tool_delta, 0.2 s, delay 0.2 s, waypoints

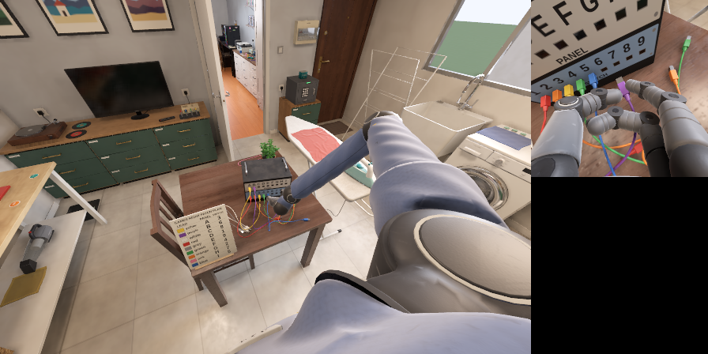R 66 910 740, -3 69 72, 93 27 -22, 0, tips 0 -7 166, 15 19 177, -15 -25 119. Base. Camera 1737, 0 69 72, 100 0 0

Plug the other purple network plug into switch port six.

R501477516505497499500t500512492i500481492m500500500 B500500500
